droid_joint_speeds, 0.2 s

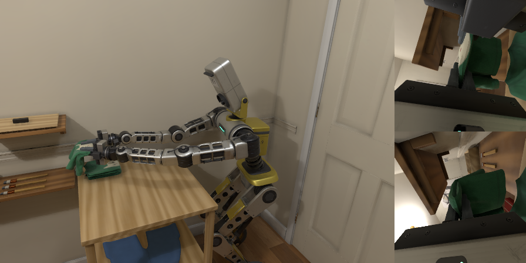R joints 70 -10 -8 28 9 -10 86, 815 -58 934, 97 23 -3, -3 0 -100, 8. L joints 80 -1 -74 23 2 1 -20, 804 11 933, 91 -41 -4, -4 0 -100, 8. Torso joints 249. Base. Camera 523 1240 1488, -20 -91 -36, -98 21 2

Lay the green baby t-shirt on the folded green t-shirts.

[-0.03, 0.00, -0.02, -0.02, 0.02, 0.06, -0.02, 0.94, -0.05, -0.03, 0.14, -0.05, -0.07, 0.04, -0.08, 0.93, 0.000, 0.000, 0.000, 0.00]
